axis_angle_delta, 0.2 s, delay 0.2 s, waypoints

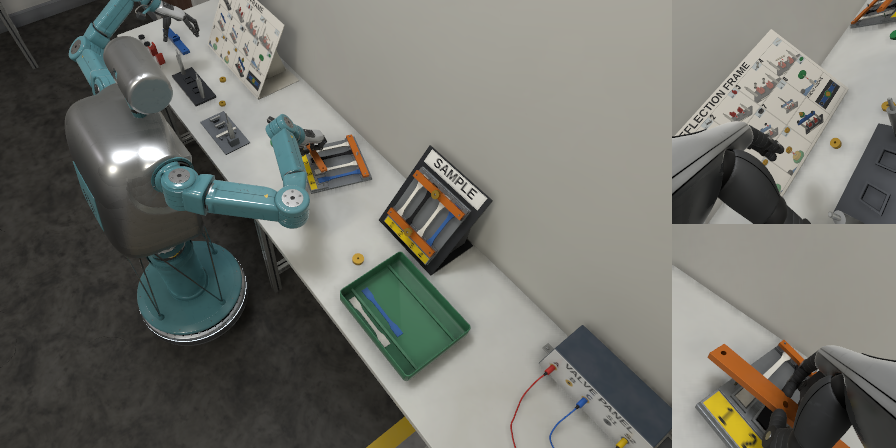R 551 -187 59, 5 8 -100, 98 -17 3, 9, tips 18 30 106, 18 63 108, 7 45 63. L 428 503 172, 0 0 -100, -94 33 0, 96, tips 15 12 123, 21 -106 124, 4 -106 125. Base. Camera -34 -1134 1281, 32 45 -83, 81 -59 0

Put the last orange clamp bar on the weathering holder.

right position: -0.4 -2.6 -1.1; rotation: -0.02 0.02 -1.00 9.4; gripper: 0.0; thumb: 0.1 0.5 -0.3; index: 0.1 -0.6 -0.3; middle: 0.0 0.0 0.0
left position: -0.1 0.0 0.0; rotation: -0.21 0.05 -0.98 0.4
base: 0.0 0.0 0.0
